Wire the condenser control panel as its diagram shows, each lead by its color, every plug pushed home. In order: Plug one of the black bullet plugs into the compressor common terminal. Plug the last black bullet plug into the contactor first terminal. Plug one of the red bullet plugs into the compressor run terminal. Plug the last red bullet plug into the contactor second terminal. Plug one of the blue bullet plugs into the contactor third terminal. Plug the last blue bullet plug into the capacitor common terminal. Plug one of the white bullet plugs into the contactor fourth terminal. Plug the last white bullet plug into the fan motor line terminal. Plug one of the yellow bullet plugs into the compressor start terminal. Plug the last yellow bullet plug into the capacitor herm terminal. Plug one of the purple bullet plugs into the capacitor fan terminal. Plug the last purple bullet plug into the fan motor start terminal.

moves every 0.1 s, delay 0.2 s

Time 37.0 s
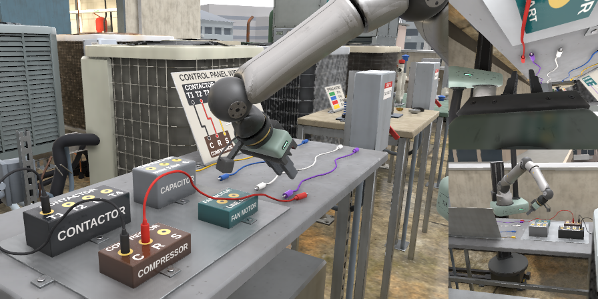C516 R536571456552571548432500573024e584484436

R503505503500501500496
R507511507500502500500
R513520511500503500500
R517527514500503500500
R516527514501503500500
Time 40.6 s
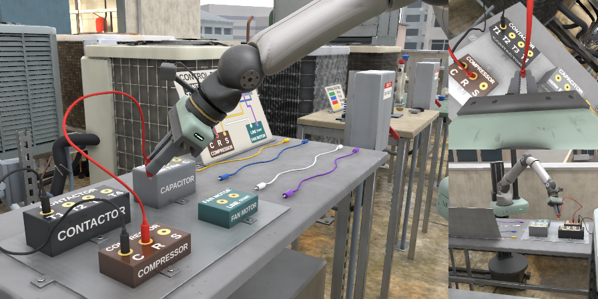C516 R468559424432573506480473594012e589479433

R454505488487499500500
R460509491490499499500
R472511495494499500500
R484510498
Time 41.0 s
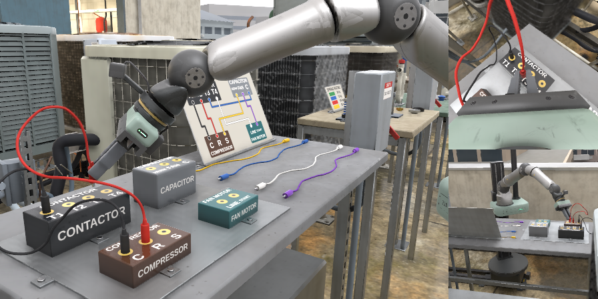C516 R446560417430570489480495598012e573496443

R493505499
hold
hold
hold
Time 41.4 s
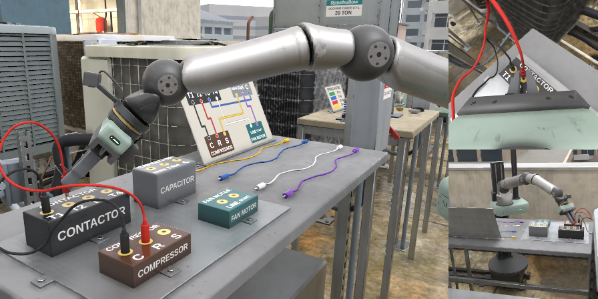C516 R437563415430570485479500598012e566510444

hold
hold
R501504499
R502509498500500499500
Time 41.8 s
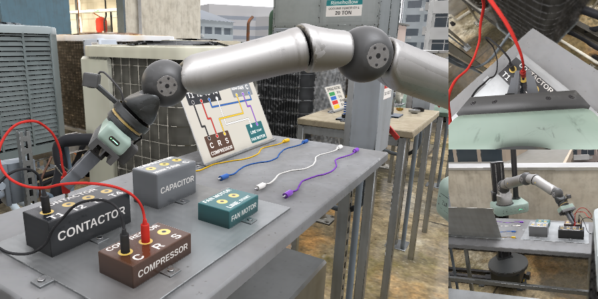C516 R437563415430570485479500598012e566510444

R502511499
R501512500
R500515499500500499500
R499520500500500497500
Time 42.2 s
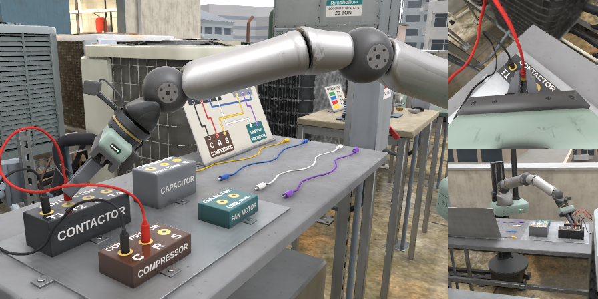C516 R438567415430570485479500598012e566511444

R499519500
R500514500
R500507500500500498500
R500499500500500499500
